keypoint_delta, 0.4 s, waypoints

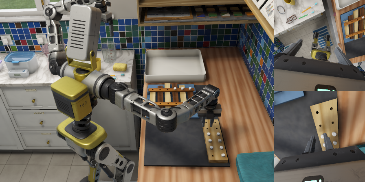R 302 1039 1069, 0 100 1, 100 0 -6, 28. L -228 705 1515, 0 100 0, 79 0 -62, 110. Base. Camera 1132, -3 60 80, 100 6 0

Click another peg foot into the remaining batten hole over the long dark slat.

R508520478496499497505499498 L501500500 B500500500
